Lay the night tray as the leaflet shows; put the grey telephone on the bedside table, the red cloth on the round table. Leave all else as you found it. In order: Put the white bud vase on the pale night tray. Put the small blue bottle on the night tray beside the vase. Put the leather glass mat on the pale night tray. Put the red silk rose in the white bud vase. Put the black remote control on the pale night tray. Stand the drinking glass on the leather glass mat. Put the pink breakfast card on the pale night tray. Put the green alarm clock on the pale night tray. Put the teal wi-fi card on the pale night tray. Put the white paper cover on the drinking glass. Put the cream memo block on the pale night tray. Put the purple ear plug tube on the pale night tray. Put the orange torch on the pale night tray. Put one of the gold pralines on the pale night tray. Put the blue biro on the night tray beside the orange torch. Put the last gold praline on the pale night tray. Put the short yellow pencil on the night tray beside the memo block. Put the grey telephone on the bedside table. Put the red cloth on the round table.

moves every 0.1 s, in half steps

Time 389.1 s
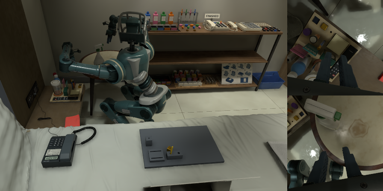C536 R428685707475597508531500595030e502649743 L359722647504600504548501413016e373673572

L540440476491534512500
L540440476493536513500
L538438476495536513500e511464480
L538438476497534516500e513462478
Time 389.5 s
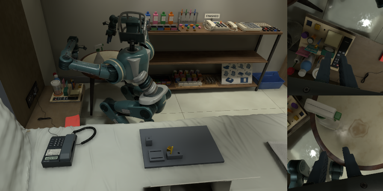C536 R428685707475597508531500595030e502649743 L368708642494600500524501403016e375666568

L540438478499534516500
L539440480499534514500
L540438478499534514500
L538438478499534514500
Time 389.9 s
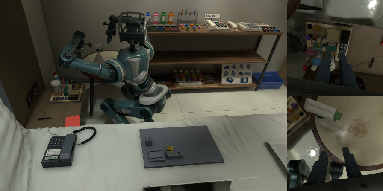C536 R428685707475597508531500595030e502649743 L375697638484599502502502400016e378659564

L535442481499532514500
L532450485499528512500e515472487
L525462487498520508500e515472489
L516476491499514506500e512478490
